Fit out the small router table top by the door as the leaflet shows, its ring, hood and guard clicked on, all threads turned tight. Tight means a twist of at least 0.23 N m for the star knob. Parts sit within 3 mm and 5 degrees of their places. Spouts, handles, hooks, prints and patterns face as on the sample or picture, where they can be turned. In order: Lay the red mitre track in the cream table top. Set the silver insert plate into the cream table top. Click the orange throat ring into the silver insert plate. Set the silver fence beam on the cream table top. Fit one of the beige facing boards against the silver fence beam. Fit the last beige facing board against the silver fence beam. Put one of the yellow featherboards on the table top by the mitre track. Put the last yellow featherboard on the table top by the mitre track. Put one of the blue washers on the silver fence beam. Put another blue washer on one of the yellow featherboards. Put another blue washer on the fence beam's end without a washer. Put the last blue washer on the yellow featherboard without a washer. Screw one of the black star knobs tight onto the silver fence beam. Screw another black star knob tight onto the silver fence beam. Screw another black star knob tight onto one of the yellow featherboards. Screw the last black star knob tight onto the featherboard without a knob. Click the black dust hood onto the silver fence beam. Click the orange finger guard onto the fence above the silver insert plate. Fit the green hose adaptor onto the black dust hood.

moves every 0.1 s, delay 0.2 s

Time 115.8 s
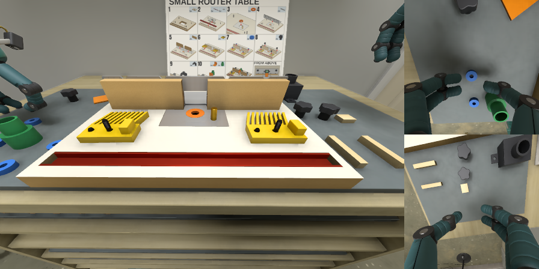C537 R591510321500600500511500599034t500474645i512525646m488525647e630452257 L406534313500600499599499490034t500527629i512476631m488476631e366458253 E500538

R500500500 Li500499500m500499500
hold
hold
L500504500
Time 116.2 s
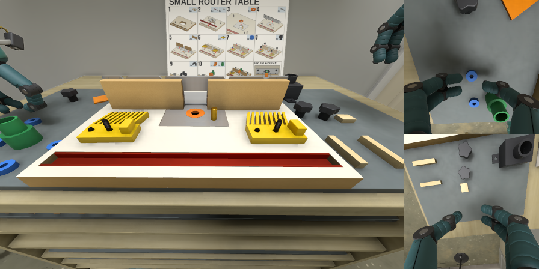C537 R591510321500600500509500600034t500474645i512525646m488525647e630452257 L406534313500600499599499490031t500525629i512477631m488477630e366459253 E500538

L499509500
L499514499501499500500
L500516500
L501513500500500500500
L500509500
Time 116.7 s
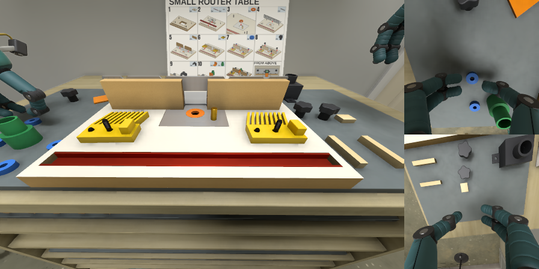C537 R591510321500600500509500600034t500474645i512525646m488525647e630452257 L405537313500600499600500490031t500525629i512477631m488477630e366460253 E500538

hold
L500502500
Lt500496500i500504500m500504500
L500500500t500495500i500505500
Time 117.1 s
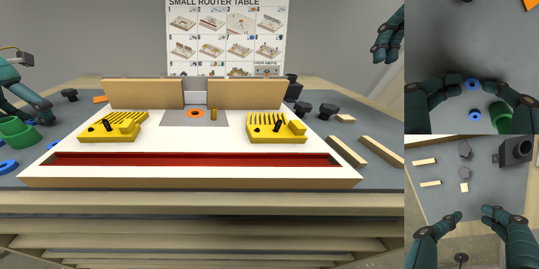C537 R591510321500600500509500600034t500474645i512525646m488525647e630452257 L405542313500600499600500490031t500525629i512477631m488477630e366462253 E500538

Lm500505500
Lt500496500i500505500m500505500
Li500505500m500505500
Lt500497500i500505500m500505500
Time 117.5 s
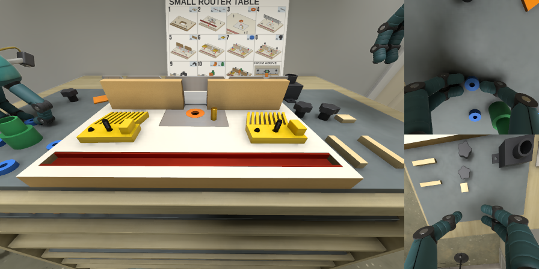C537 R591510321500600500509500600034t500474645i512525646m488525647e630452257 L405542313500600499600500490023t500521629i512481631m488480630e366462253 E500538

Lt500497500i500505500m500505500
Lt500502500i500500499m500505500
Lt500499499i500501499m500500499
Lt500497497i500502498m500501498
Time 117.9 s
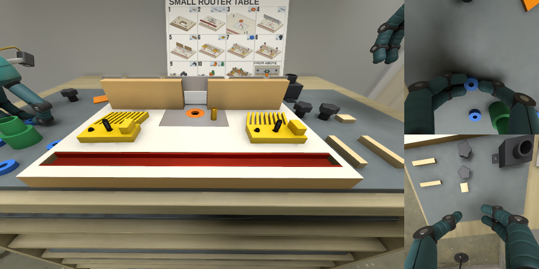C537 R591510321500600500509500600034t500474645i512525646m488525647e630452257 L405542313500600499600500490017t500519630i512485631m488485631e366462253 E500538

Lt500497498i500502499m500500499
Lt500498499
hold
hold
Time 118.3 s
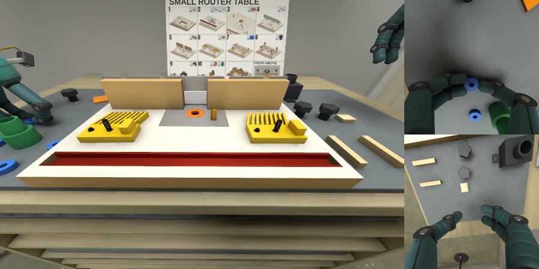C537 R591510321500600500509500600034t500474645i512525646m488525647e630452257 L405542313500600499600500490017t500519629i512485630m488485630e366462253 E500538

L500495500t500497499i500503499m500502499
L501488500
L504477502
L509469505m500503499
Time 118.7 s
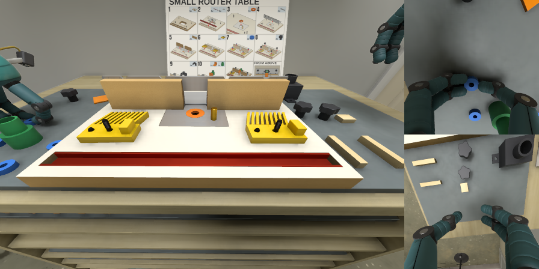C537 R591510321500600500509500600034t500474645i512525646m488525647e630452257 L406541313500600499600500490017t500519629i512485630m488485630e366462253 E500538

L522462510500499500500
L536459515500498500500e513496525
L546463519499498500500i500504499e520500535
L551469522499498500500
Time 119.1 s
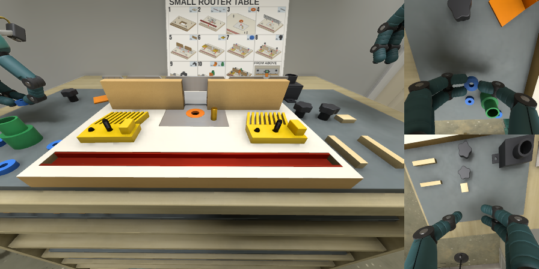C537 R591510321500600500509500600034t500474645i512525646m488525647e630452257 L410528315500600500600500491016t500518629i512485630m488485630e367459256 E500538

L555478524500497500500
L556486525500497500500t500497499
L555498524500497500500
L550510522500497500500
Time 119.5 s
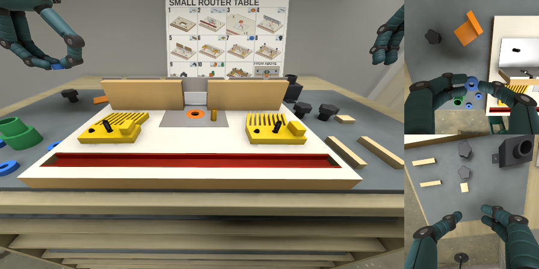C537 R591511321500600500509500600034t500474645i512525646m488525647e630453257 L432515324500600499600500494016t500519629i512486631m488486630e379460273 E500538

L537523516i500504498
L524530511
L512527505
L504517502
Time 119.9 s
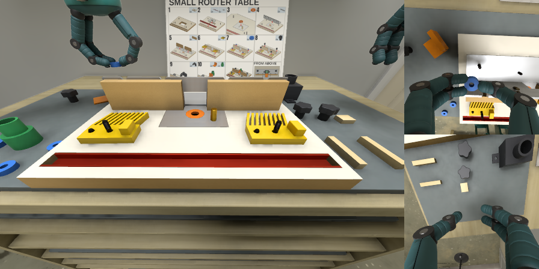C537 R591510321500600500509500600034t500474645i512525646m488525647e630453257 L453518333500600498600500498016t500519629i512486631m488486630e395466287 E500538

L500509500
hold
hold
L500500500
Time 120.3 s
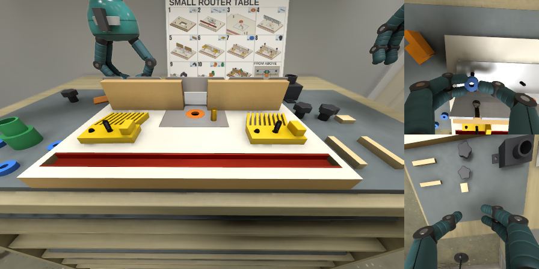C537 R591510321500600500509500600034t500474645i512525646m488525647e630453257 L456527335500600499600500498016t500519629i512486631m488486630e398470289 E500538

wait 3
L501501500502499502500
L502503500503499503500
L502505500
L501506501501500501500
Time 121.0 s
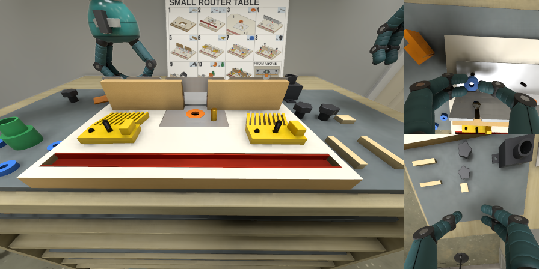C537 R591510321500600500509500600034t500474645i512525646m488525647e630453257 L456527335499600500600501499016t500519629i512486631m488486630e398470289 E500538

L500507500
L500507500
L500508500
L500509500
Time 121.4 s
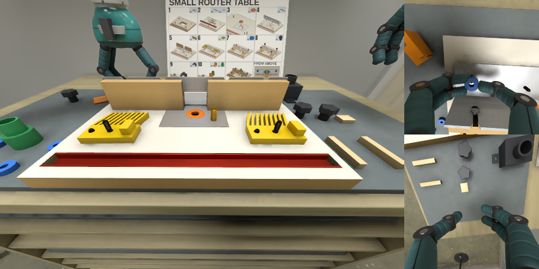C537 R591510321500600500509500600034t500474645i512525646m488525647e630453257 L457530335497600502600503499016t500519629i512486631m488486630e399471289 E500538

L500509500
L500508500t500498500i500503498m500502499
L500505500t500499500i500501499m500501500
Lt500501500i500499500m500499500
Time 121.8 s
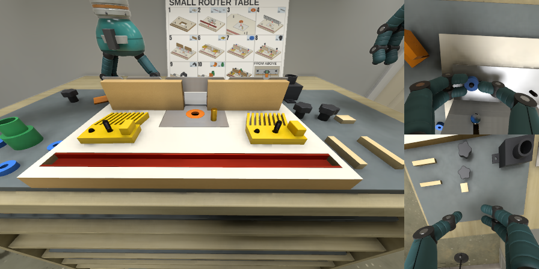C537 R591510321500600500509500600034t500474645i512525646m488525647e630453257 L457533335497600502600503499016t500519629i512486631m488486630e399473289 E500538

Lt500502499i500498500m500498500
Lt500504499i500496500m500496500
Lt500505500i500495500m500495500
Li500492500m500493500
